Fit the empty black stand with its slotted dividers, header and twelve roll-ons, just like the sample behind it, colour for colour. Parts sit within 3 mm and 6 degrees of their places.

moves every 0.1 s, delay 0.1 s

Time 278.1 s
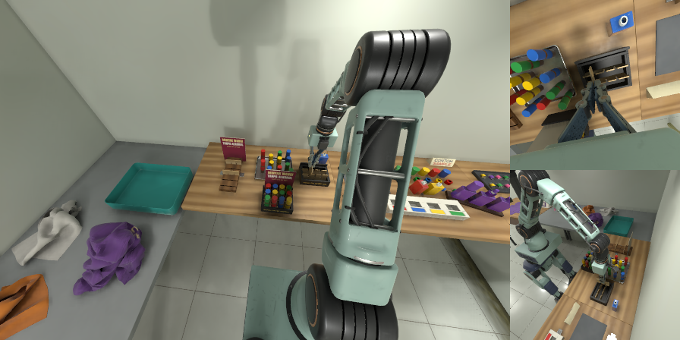C549 R563642386500600500600500491002e545522317

R500507501500500499500
R501508501
R501506500
R501506500
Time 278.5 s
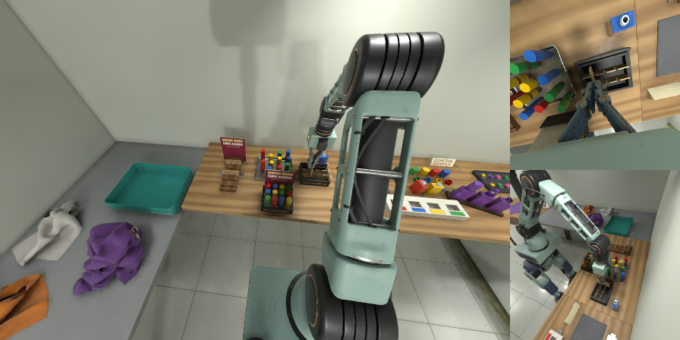C549 R563645387501600500600499491002e545523318

R500508500
R500509500
R500508500
R500506500
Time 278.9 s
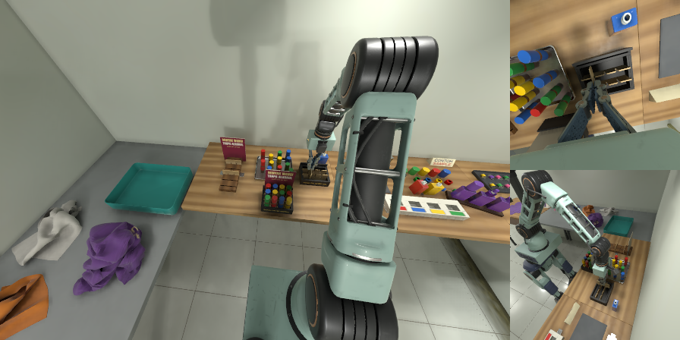C549 R563648387501600500600499491002e545524320

R500504500
R500503499
R499502498
hold
